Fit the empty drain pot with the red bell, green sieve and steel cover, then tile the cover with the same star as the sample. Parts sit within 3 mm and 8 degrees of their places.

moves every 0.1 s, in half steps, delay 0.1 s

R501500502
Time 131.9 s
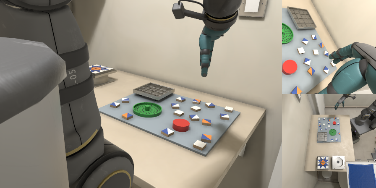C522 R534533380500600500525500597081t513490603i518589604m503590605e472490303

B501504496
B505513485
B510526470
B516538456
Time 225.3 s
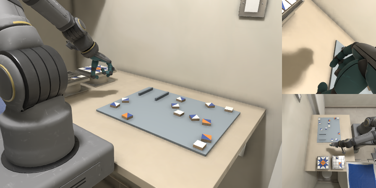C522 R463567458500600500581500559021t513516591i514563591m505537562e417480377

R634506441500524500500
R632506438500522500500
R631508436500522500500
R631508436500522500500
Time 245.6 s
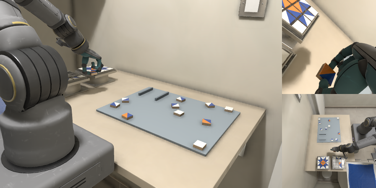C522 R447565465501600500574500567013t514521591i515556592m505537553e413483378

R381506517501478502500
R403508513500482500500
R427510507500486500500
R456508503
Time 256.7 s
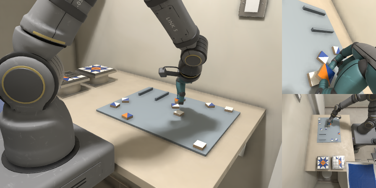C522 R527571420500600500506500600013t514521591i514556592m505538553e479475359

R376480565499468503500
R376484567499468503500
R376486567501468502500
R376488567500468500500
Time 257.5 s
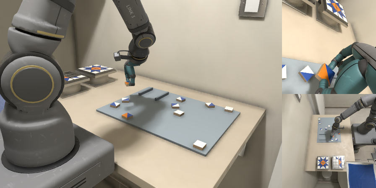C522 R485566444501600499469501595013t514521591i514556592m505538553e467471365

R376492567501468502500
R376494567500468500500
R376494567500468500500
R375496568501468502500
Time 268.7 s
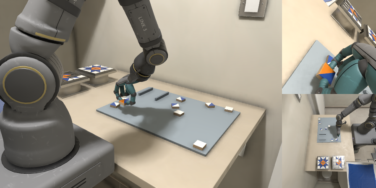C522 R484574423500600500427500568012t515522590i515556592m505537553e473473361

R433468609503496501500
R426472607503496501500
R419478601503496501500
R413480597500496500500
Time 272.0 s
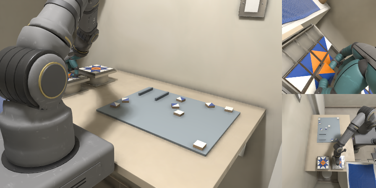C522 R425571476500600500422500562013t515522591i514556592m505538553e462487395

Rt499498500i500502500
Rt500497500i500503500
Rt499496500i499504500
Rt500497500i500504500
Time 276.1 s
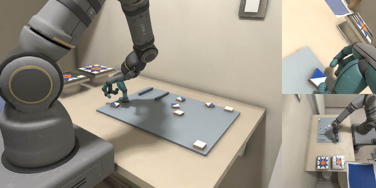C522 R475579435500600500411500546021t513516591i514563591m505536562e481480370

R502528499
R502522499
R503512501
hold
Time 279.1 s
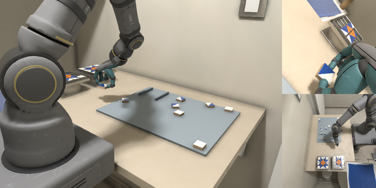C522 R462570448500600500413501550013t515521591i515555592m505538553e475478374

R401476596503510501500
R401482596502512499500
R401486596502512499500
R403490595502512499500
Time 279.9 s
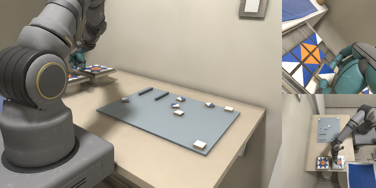C522 R430565480500600500420500560013t515521591i515555592m505538553e463487395

R471514530
R487510514502502499500
hold
R502500499
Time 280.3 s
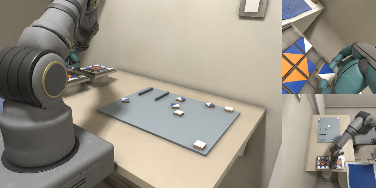C522 R423567486500600500421500562013t515521591i515555592m505538553e459492401

hold
hold
hold
hold
hold
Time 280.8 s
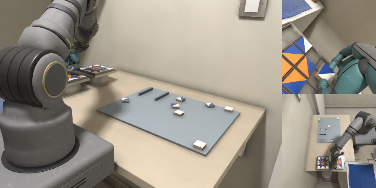C522 R423567487500600500421500562013t515521591i515555592m505538553e459492401

hold
R504498498
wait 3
R502504499
R502508499500498500500t498505497
R503514501
R503516501
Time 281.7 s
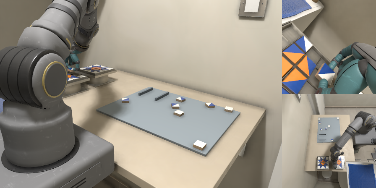C522 R423568486500600500421500562013t514521591i515555592m505538553e459492401

R502518499
R502516499
R502514499
R502510499t500503499i501494498
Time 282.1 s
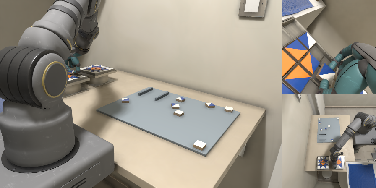C522 R424571487500600500421500561013t513522591i515556592m505538553e459494402

Rt500501500i500498500
Rt500499500i500501500
Rt500498500
Rt500498500i500502500
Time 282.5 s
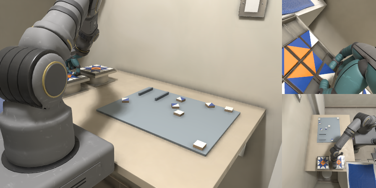C522 R424572487500600500421500561013t513521591i514556592m505538553e460494402

Rt500497500i500502500
Rt499496500i499504500
Rt499498500m500499502
Rt500499500m500500505
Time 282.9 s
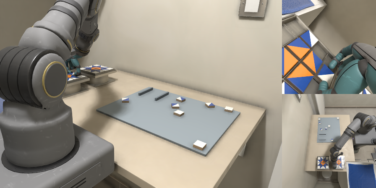C522 R424572487500600500421500561018t513518591i514559592m505538553e460495402

Rm500500505
Rt501500500m500500505
Rm500500504
Rm500499504
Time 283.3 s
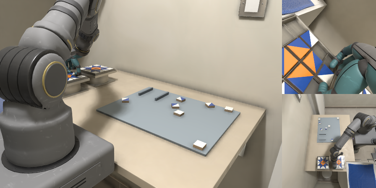C522 R424572487500600500421500561020t513517591i514561592m505537558e460495402

hold
hold
R504486498m500500501
R507476495t500499500i500502500
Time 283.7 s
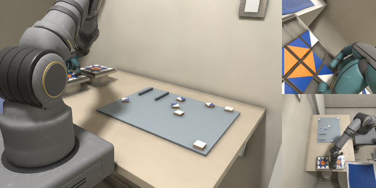C522 R424572487500600500421500561019t513517591i514561592m505536562e460495402

R527470482500508500500
R551474466500518500500
R579480450500530500500
R595488438500538500500
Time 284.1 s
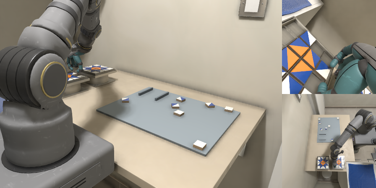C522 R429568483500600500425500566021t513516591i514563592m505536562e461490399

R608496431500542500500
R612500427500542500500
R614504426498544501500
R614508426498544501500
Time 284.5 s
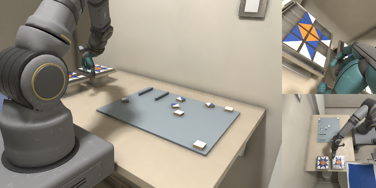C522 R446567472500600501443499582021t513516591i514563592m505536562e466481386

R614510426498544501500e507468439
R614514426500544500500
R612518427500544500500
R609524430499542498500
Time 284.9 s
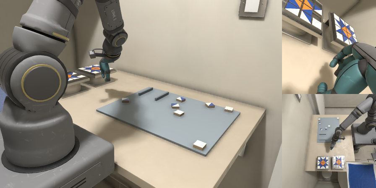C522 R465569459500600501466499594021t513516591i514563592m505536562e468475375

R599528437497538499500
R581532446497532499500
R559534460500522500500
R537532476500514500500
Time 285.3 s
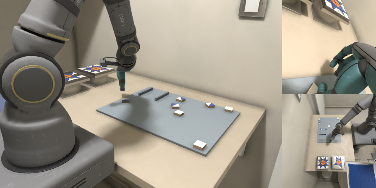C522 R481574449500600500487500599021t513516591i514563592m505536562e471474368

R521522487
hold
hold
hold
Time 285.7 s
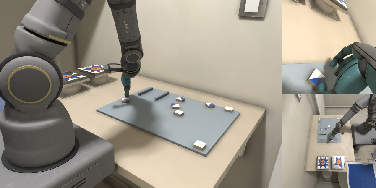C522 R484578446500600500491500600021t513516591i514563592m505536562e475475367

hold
hold
hold
R501500502
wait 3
R502508499
R502518499
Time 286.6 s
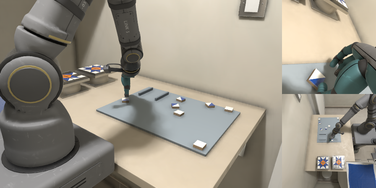C522 R484578447500600500491500600021t513516591i514563592m505536562e476475367

R502528499
R500532500
R500528500
R500522500
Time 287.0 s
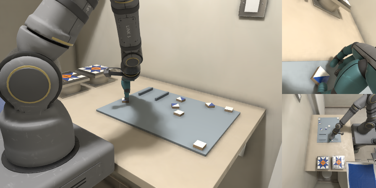C522 R484582446500600500491500600021t513516591i514563592m505536562e481479368

hold
hold
R502502499
R502500499t500503500i500497500
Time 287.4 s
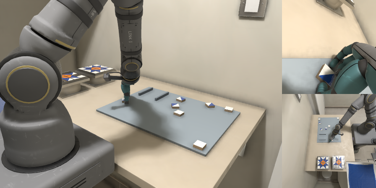C522 R484585446500600500491500600021t513516591i514563592m505536562e483480368

Rt501505500i501491500
hold
hold
Rt500501500i500499500
Rt500499499i501498498
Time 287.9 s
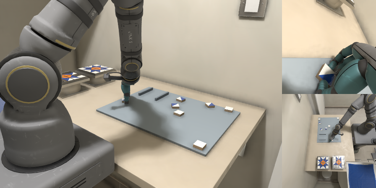C522 R484585446500600500491500600014t514520591i514556592m505536562e483480368

Rt500502498i501495497m500500498
Rt500504498i501493497m500500497
Ri500495498
Rt500505498i501493498m500500497
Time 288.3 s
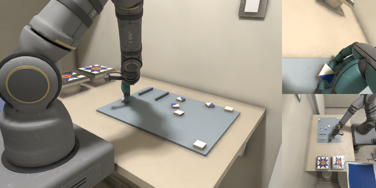C522 R484585446500600500491500600013t514520590i515555591m505537561e483480368

Rm500500497
Rt500505498
Rm500500497
hold
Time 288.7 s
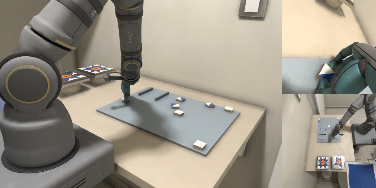C522 R484585446500600500491500600012t514521590i515555592m505537557e483480368

hold
R500486500t500504498m500500498
R497470503500502500500
R484450513500508500500
R469440524500514500500m500501498
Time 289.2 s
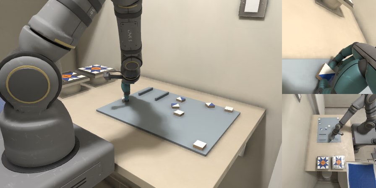C522 R484583447500600500491500600012t514521591i515555592m505537554e481479368

R452440535500520500500
R441448545500524500500
R436456549500528500500
R434464549500528500500
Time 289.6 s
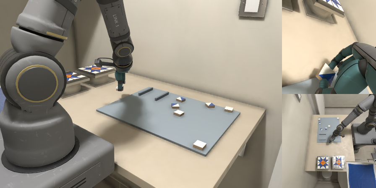C522 R477574452500600500501500600013t514521591i515555592m505538553e466473371

R433470548502526499500
R432476546502526499500e415502520
R431480547500528500500
R423482550500532500500
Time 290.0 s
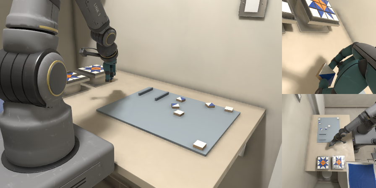C522 R466568460500600500517500599013t514521591i515555592m505538553e450471375

R414482554500536500500e391524524
R401482559502540499500e380538524
R390484564502544499500
R386490563504544498500
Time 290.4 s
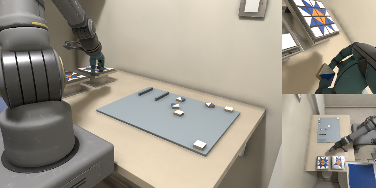C522 R453566469500600499536501593013t514521591i515555592m505538553e433475380

R390498557504542498500
R411508542502532499500
R436514529501524502500
R464514517501514502500
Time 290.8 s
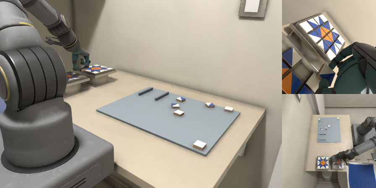C522 R434565479501600500557500582013t514521591i515555592m505538553e415486384

hold
R496504502
hold
hold
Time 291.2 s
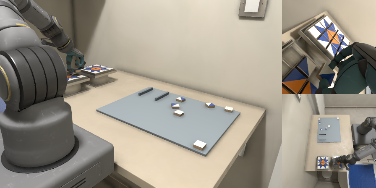C522 R430567481500600500562500579013t514521591i515555592m505538553e411490386

hold
hold
hold
R504498498
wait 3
R503504501
R503512501500498500500
R503516501
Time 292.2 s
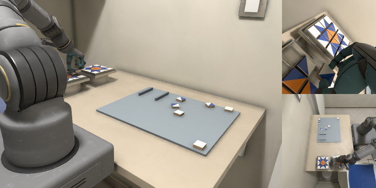C522 R430567481500600500562500579013t514521591i515555592m505538553e412490386

R503518501
R504516500
R504512498t500503499i501494498
Rt500501499i500498499
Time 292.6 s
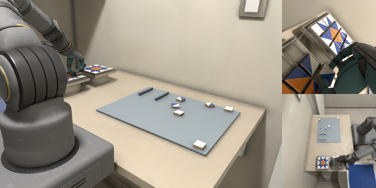C522 R430570481500600500561500579013t514521591i515555592m505538553e411491387

R502502499t500499500i500501500
Rt500498500
Rt500497500i500502500
Rt500497500i500503500
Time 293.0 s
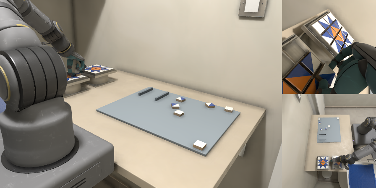C522 R430571481500600500561500579014t514520591i514557592m505538553e411492387

Rt499496500i499505500
Rt499498500i499505500
Rm500499502
Rm500499506
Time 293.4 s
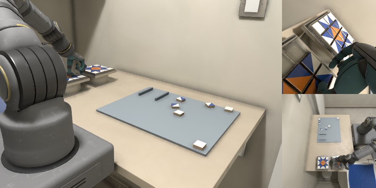C522 R430571481500600500561500579020t514516591i514561592m505538553e411492387

Rt500501500i500500499m500499507
Rm500499506
Rm500500504
Rm500500503
